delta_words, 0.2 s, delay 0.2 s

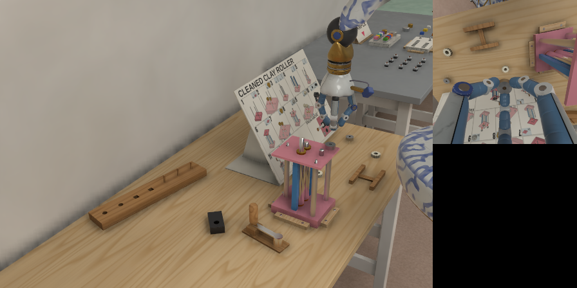R 291 598 1174, -1 100 0, -97 -1 -24, 20, tips 0 -19 146, 15 8 146, -15 9 146. Base. Camera 785, -2 48 87, 100 5 0

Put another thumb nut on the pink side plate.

R left 18 up 40 near 50 ccw 35 close 15t500509496i488493493m511492494
